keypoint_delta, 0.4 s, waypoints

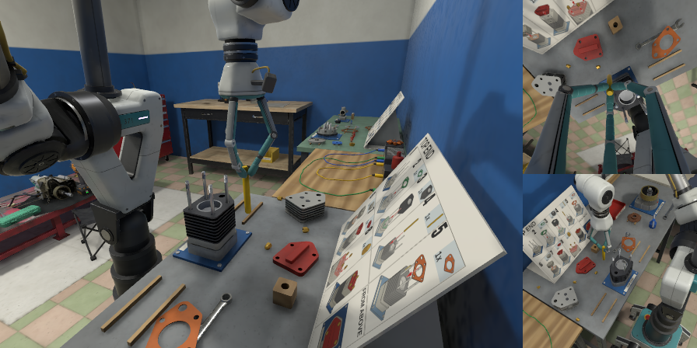R -35 187 501, 0 100 -1, -99 0 -10, 8, tips 0 -9 199, 7 5 199, -12 7 199. Camera 392, -1 36 93, 100 2 0

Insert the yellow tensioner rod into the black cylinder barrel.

R455469581490500501507500503t499510497i487494494m517488493
